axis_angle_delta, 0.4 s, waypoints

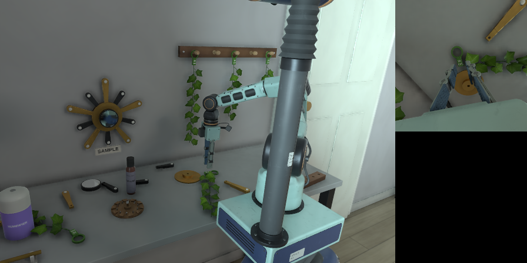R 536 -85 67, 1 -1 -100, -97 22 -1, 29. Base. Camera -498 604 635, 81 -49 -32, -50 -86 5

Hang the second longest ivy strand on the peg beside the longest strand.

position: 0.3 -0.6 -4.0; rotation: 0.02 0.29 -0.96 0.5
base: 0.0 0.0 0.0
